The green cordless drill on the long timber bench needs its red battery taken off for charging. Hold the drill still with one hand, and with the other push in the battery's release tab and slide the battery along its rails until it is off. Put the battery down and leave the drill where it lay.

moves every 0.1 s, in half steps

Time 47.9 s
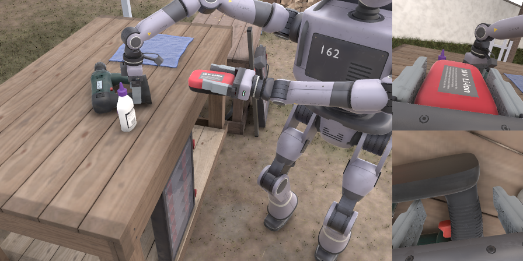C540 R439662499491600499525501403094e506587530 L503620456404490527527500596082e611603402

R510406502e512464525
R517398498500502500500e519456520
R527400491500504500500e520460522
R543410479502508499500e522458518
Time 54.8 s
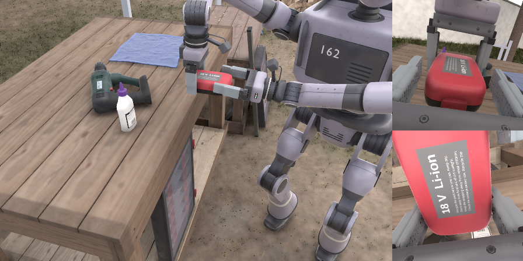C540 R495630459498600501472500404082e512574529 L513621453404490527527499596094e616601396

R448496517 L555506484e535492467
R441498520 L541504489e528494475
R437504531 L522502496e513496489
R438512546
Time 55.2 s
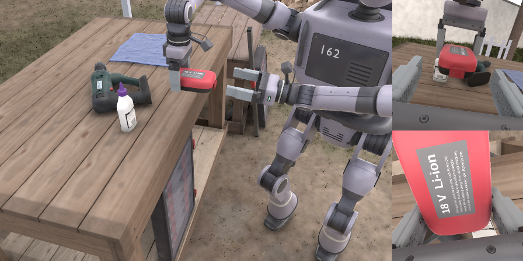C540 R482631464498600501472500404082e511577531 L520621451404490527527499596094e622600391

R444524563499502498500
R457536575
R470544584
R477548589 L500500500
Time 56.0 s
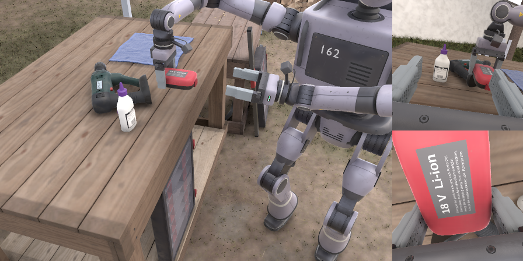C540 R469650500499600500470500404082e510592558 L520622451404490527527500596094e622600391

R480548586501502497500
R483544578
R484542572
R487542560
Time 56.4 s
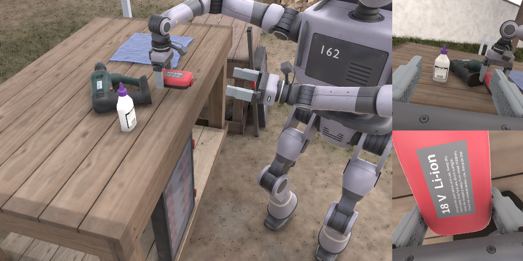C540 R465660516500600500470500405082e513601569 L520622451404490527527500596094e622600391

R490544543500502500500
R494546528
R497542513
R500536504
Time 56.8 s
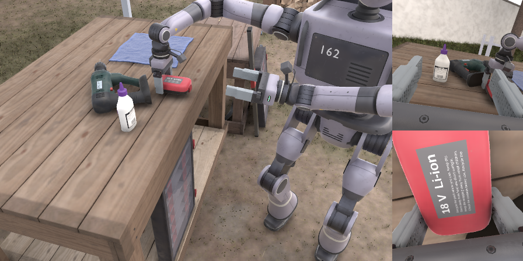C540 R463670522500600500469500405082e515606572 L520622451404490527527500596094e622600391

R500528500
R502518499
R502508499
hold
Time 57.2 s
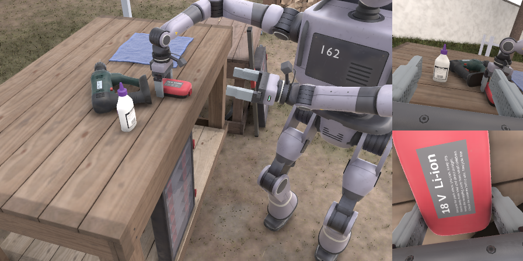C540 R463673521500600500469500405082e514606572 L520622451404490527527500596094e622600391

hold
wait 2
L497502499
hold
hold
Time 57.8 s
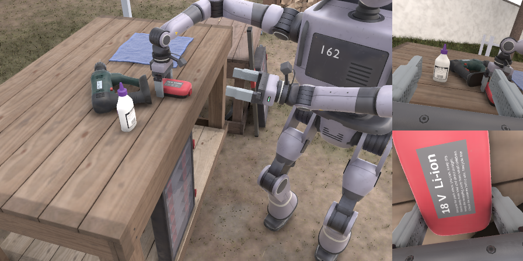C540 R463673521500600500469500405082e514606572 L520622451404490527527500596094e622600391

hold
R500502500499500498512
hold
hold
hold
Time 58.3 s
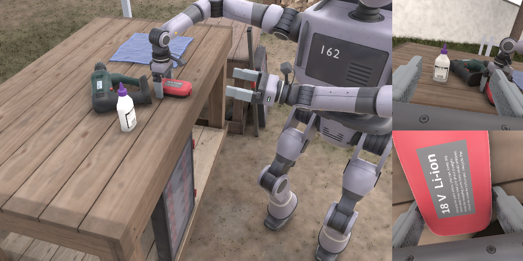C540 R463673521500600500469500405094e514606571 L520622451404490527527499596094e622600391

hold
R500500500 L500500500
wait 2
R500494500
R500476500
R500456500
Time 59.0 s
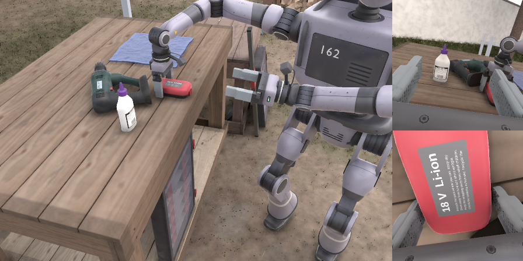C540 R463671521500600500469500405094e514606572 L520622451404490527527500596094e622600391

R500436500
R500422500
R500412500
R502412499
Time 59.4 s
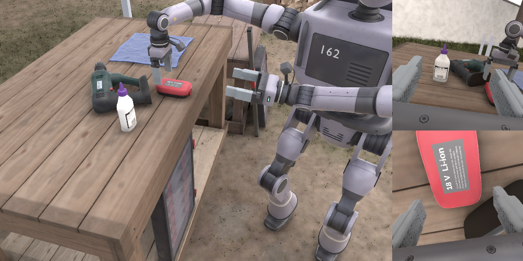C540 R463656521500600499469500405094e515604572 L520622451404490527527500596094e622600391

R502422499
R500442500e496488491
R500472500
R501494502
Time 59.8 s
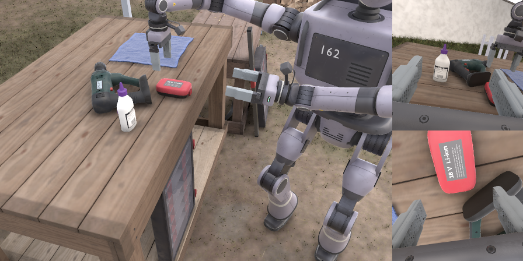C540 R464643521500600500469500405094e514601571 L520622451404490527527499596094e622600391

hold
hold
hold
hold
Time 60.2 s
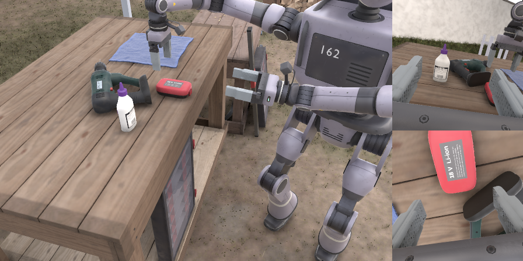C540 R464643521500600500469500405094e515601571 L520622451404490527527500596094e622600391

hold
hold
hold
hold
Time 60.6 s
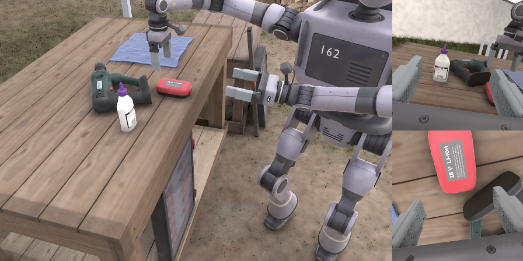C540 R464643521500600500469500405094e515601571 L520622451404490527527500596094e622600391

done
